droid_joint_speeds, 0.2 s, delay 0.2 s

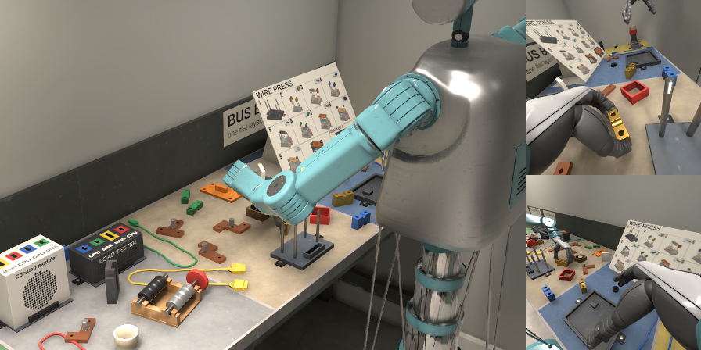R joints 37 100 -75 125 143 -16 -34, 294 -303 179, -15 55 -82, 96 26 0, 96, tips 15 -12 123, 21 106 124, 4 106 125. L joints 40 29 -54 71 91 -64 -41, 411 113 29, -40 -18 -90, -42 91 0, 54, tips 15 -12 124, 23 -81 125, 7 -81 125. Torso joints 431. Base. Camera -585 1488 1002, 55 -71 -44, -78 -62 1

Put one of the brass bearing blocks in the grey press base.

[0.00, 0.00, 0.00, 0.00, 0.00, 0.00, 0.00, 0.00, 0.000, 0.000, 0.000, 0.000, 0.000, 0.000, 0.000, 0.000, 0.000, 0.09, 0.14, 0.04, 0.37, -0.02, -0.12, 0.34, 0.59, 0.000, 0.000, 0.000, 0.000, 0.000, 0.000, 0.000, 0.000, 0.000, 0.000, 0.000, 0.000, 0.00]
